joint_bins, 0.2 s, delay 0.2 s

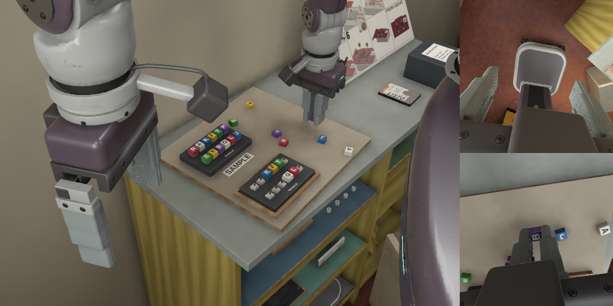R joints 51 65 15 91 -2 9 62, 304 -489 50, -1 0 -100, -94 34 0, 14. L joints -16 14 22 105 0 40 16, 404 86 329, 0 0 -100, 0 -100 0, 94. Torso joints 735. Camera 203 377 686, 24 -72 -65, -96 -30 -2

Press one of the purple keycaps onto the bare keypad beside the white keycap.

102 111 148 143 123 109 162 0 128 128 128 128 128 128 128 255 128
